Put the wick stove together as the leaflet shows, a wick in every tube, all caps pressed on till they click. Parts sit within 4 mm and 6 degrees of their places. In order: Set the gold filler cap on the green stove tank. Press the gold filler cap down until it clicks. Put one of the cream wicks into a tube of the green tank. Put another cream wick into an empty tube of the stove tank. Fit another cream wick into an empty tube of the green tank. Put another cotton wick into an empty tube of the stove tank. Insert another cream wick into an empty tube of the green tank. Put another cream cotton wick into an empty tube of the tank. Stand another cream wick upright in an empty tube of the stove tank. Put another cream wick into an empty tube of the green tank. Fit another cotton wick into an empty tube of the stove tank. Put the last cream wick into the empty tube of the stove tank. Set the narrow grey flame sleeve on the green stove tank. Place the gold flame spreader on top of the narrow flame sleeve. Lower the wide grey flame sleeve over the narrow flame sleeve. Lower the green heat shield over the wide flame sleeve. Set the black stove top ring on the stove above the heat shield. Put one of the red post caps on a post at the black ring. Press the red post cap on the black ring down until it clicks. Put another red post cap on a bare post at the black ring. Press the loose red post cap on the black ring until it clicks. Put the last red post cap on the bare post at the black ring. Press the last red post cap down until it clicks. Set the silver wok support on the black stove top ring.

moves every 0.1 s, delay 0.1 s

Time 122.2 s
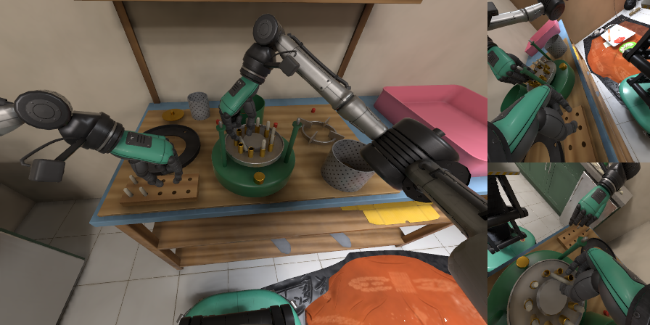C549 R498576341519598500410518460010t515529625i515564625m507543574r490540566l478539560e568553301 L455584309499600500404499472010t515471624i515435625m506456574r490460566l478461560e375532244 E494540

hold
R501503501501500500500
R502506501501499500500
R502509501
R502510501
R501510501
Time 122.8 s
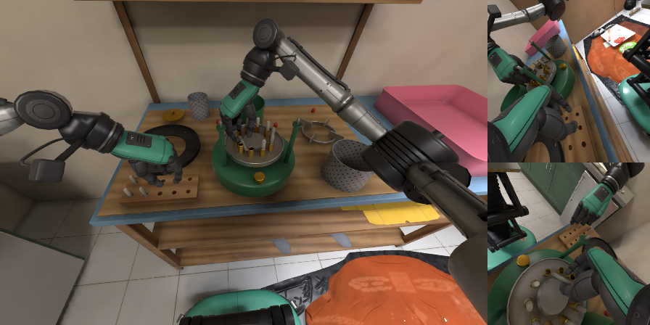C549 R499579341519598501411518459010t515529625i515564625m507543574r490540566l478539560e568554301 L455584309499600500404499472010t515471624i515435625m506456574r490460566l478461560e375532244 E494540

R501508501
R500506501
R501504501
hold
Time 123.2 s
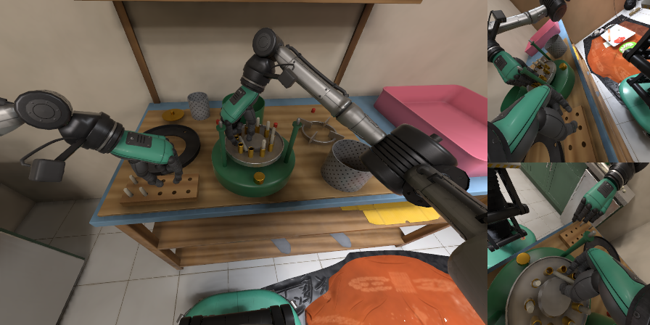C549 R499582341519598501411518459010t515529625i515564625m507543574r490540566l478539560e568556300 L455584309499600500404499472010t515471624i515435625m506456574r490460566l478461560e375532244 E494540

hold
hold
Rt500506500i501495500
R500501501
Ri501494500
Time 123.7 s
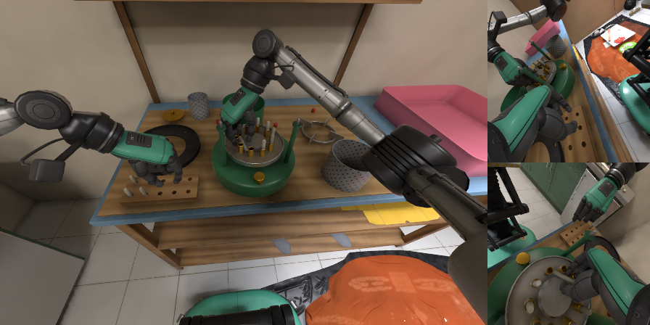C549 R499582341519598501411518459006t515532625i516561626m507543574r490540566l478539560e568556301 L455584309499600500404499472010t515471624i515435625m506456574r490460566l478461560e375532244 E494540

R500502500t500507500i500494500
Rt500507499i500496500
Rt500508499i500500499
Rt500509499i500501499
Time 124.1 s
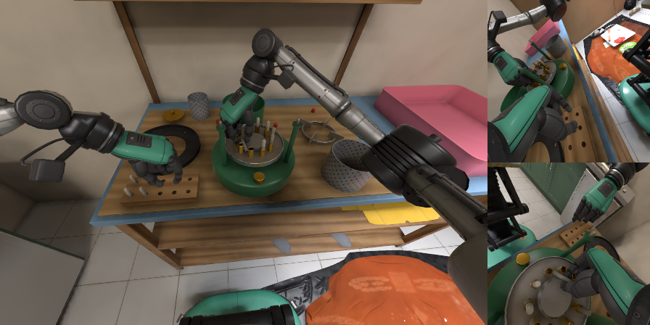C549 R499581341519598501411518459000t515535625i516558626m507543574r490540566l478539560e568555301 L455584309499600500404499472010t515471624i515435625m506456574r490460566l478461560e375532244 E494540

hold
Rt501505498i501495499
Rt501508496i502489497m500500497r500500497l501500498
Rt501509496i502488497
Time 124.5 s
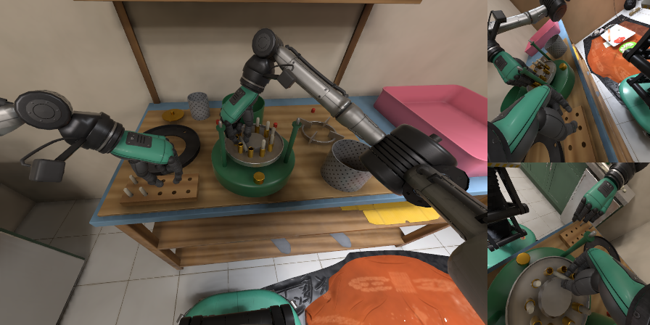C549 R499581341520598501411518459000t515537625i516558625m507543573r490540565l479539559e568555301 L455584309499600500404499472010t515471624i515435625m506456574r490460566l478461560e375532244 E494540

Ri501490497m500500497r500500497l501500497
Rt501510497i501492498m500500497r500500497
Rm500500497r500500497l501500497
Rm500500497r500500497
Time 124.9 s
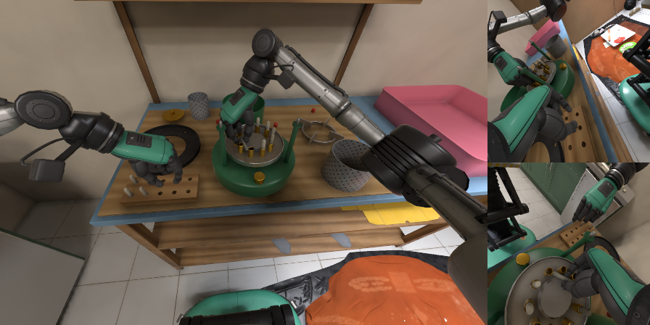C549 R499582341519598501411518459000t515537625i516557626m507544569r490540562l479539556e568555301 L455584309499600500404499472010t515471624i515435625m506456574r490460566l478461560e375532244 E494540

hold
Ri501491497m500500497r500501497l500500498
hold
R501501501
